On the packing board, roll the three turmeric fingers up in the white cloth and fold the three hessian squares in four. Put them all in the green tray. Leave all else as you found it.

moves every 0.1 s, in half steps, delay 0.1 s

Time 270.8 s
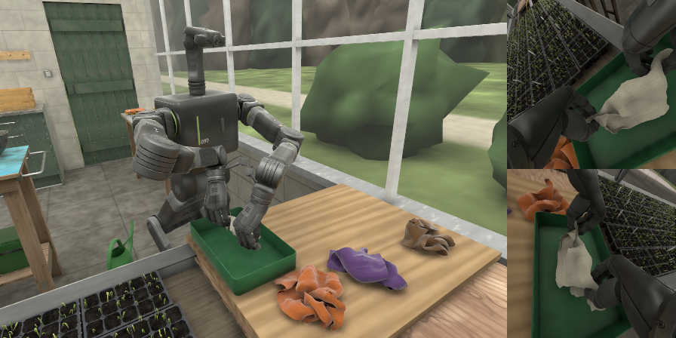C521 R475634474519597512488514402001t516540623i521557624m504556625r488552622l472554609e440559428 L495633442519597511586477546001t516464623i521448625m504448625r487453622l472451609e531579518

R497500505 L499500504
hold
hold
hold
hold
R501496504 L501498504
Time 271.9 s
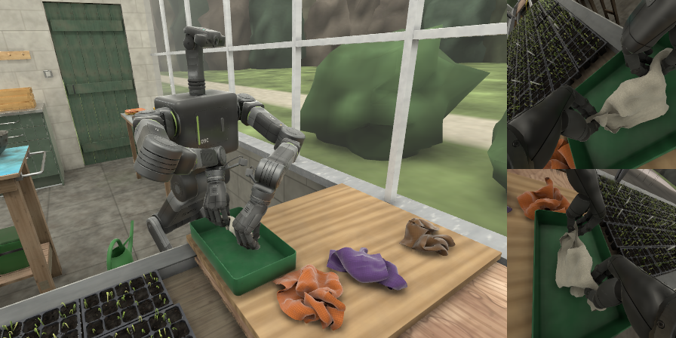C521 R475634475519597512488514402001t516540623i521557624m504556625r488552622l472554609e441559428 L495633443519597512586478546001t516464623i521448625m504448625r487453622l472451609e532579519

R501498504
R502500508 L501502506
R504504509 L504504509e509494502
R504506509 L506504511e511492504
R504504511 L506502509e509494504
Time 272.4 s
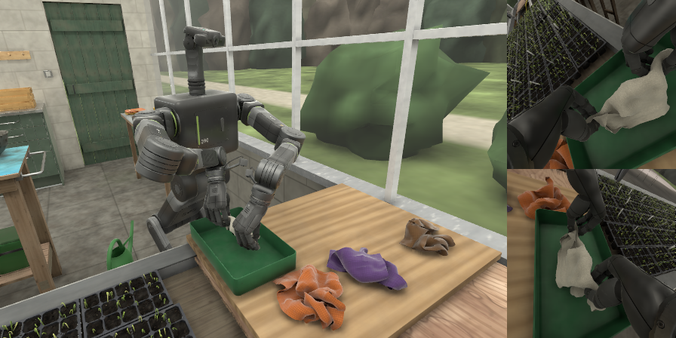C521 R475634476519597512488514402001t516540623i521557624m504556625r488552622l472554609e442561429 L495634443519597512586477546001t516464623i521448625m504448625r487453622l472451609e533579519

R504504511 L504506509e509496504
R506504509 L504506509e507500505
R506504509 L506504509
R506504511 L506504509
R504504511 L506504511
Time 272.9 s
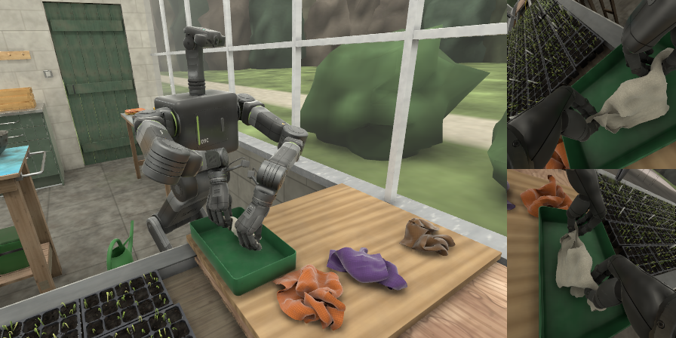C521 R477636478519597512488514402001t516540623i521557624m504556625r488552622l472554609e446563430 L497636445519597512586478546001t516464623i521448625m504448625r487453622l472451609e536579521

R504502511 L506504511
R506502511 L506502509
R506502511 L504502509
R506502511 L506502511
R506500511 L506500511
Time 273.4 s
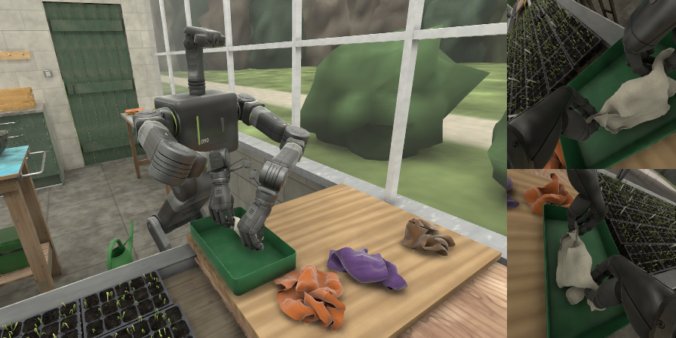C521 R478638481519597512488514402001t516540623i521557624m504556625r488552622l472554609e449564432 L498638448519597512586478546001t516464623i521448625m504448625r487453622l472451609e538580523

R506500511 L506498511
R506500511 L506498511
R506498511 L508500511
R508498511e513496506 L508500511
R508500511e516492507 L508498511
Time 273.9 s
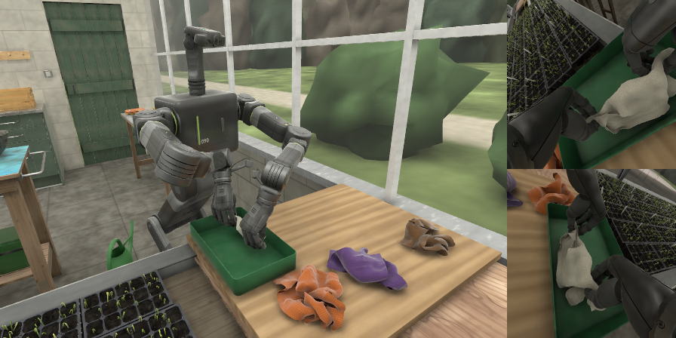C521 R480638483519597512488514402001t516540623i521557624m504556625r488552622l472554609e452565434 L500638450519597512586478546001t516464623i521448625m504448625r487453622l472451609e540581525

R506500511e516492507 L506498511
R506498511e516492507 L506498511
R506498511e516494509 L506498511
R508498511e514494508 L508498511
R508500511e514494508 L508500511
